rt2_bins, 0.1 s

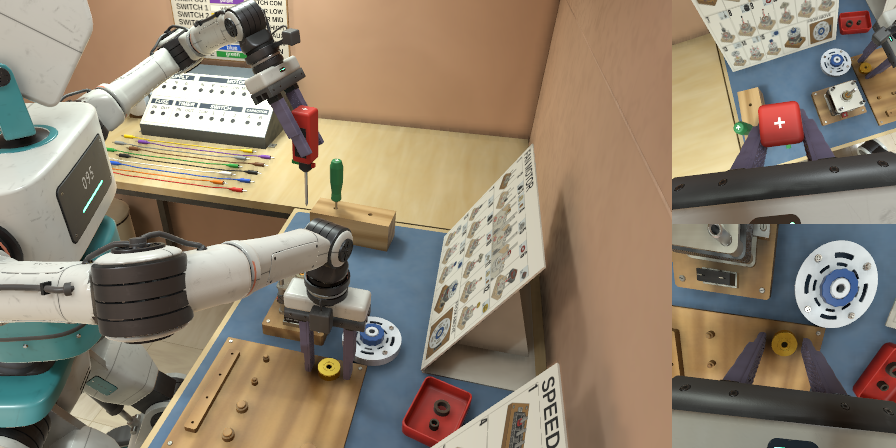R 517 -150 23, 0 0 -100, 94 -35 0, 56. L 508 198 276, 43 -25 -87, -50 -87 0, 42. Camera 482 -753 716, 7 83 -55, 100 -8 0

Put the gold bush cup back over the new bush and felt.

0 128 128 128 128 128 128 251 128 128 128 128 128 128 192
